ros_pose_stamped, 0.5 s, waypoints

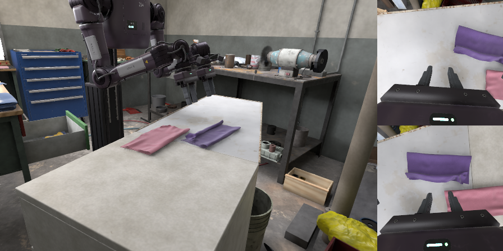R 505 -103 929, 33 0 -94, 0 -100 0, 40. L 505 93 927, 34 0 -94, 0 -100 0, 39. Base. Camera 933 -940 1160, -44 83 -34, 88 48 4
right_pose: {position: {x: 0.5051, y: -0.1028, z: 0.9289}, orientation: {x: 0.986, y: -0.002, z: 0.167, w: 0.002}}
right_gripper: {position: 0.0399}
left_pose: {position: {x: 0.5052, y: 0.0935, z: 0.9272}, orientation: {x: 0.985, y: -0.001, z: 0.171, w: 0.002}}
left_gripper: {position: 0.0392}
base: {forward: 0.0000, left: 0.0000, turn_left: 0.000}

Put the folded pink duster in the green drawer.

right_pose: {position: {x: 0.5052, y: -0.1041, z: 0.9287}, orientation: {x: 0.986, y: -0.002, z: 0.167, w: 0.001}}
left_pose: {position: {x: 0.5052, y: 0.0923, z: 0.9273}, orientation: {x: 0.985, y: -0.001, z: 0.171, w: 0.001}}
base: {forward: 0.0000, left: -0.1412, turn_left: 0.000}
